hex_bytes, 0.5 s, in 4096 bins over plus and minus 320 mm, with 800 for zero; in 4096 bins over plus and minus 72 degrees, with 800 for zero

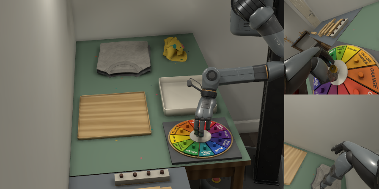R -93 701 2014, 0 100 0, -98 0 18, 96, tips 17 -13 122, 29 106 123, 6 107 125, -18 107 121. L 199 1133 1556, 0 100 0, 28 0 96, 33, tips 16 -22 123, 26 -72 124, 6 -71 125, -13 -40 67. Base. Camera 1189, -2 52 85, 100 3 0

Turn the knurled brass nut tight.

8008008008008008000008008008008008008008008008008008008007C7741801800800800C168087EE7FE800800800800800800800800800800800800
